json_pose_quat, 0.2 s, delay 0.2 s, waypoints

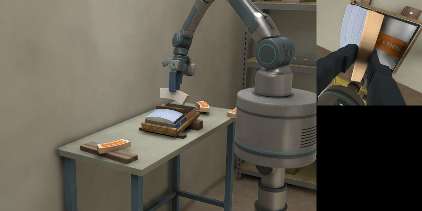R 534 102 191, -11 25 -96, 34 -90 -27, 23. Camera -1167 1607 704, 75 -61 -25, -63 -77 1
{"arm": {"position": [0.534, 0.102, 0.191], "rotation": [0.132, -0.974, -0.178, 0.033], "gripper": 0.023}}

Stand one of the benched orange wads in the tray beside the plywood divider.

{"arm": {"position": [0.548, 0.088, 0.180], "rotation": [0.133, -0.972, -0.175, 0.087], "gripper": 0.000}}
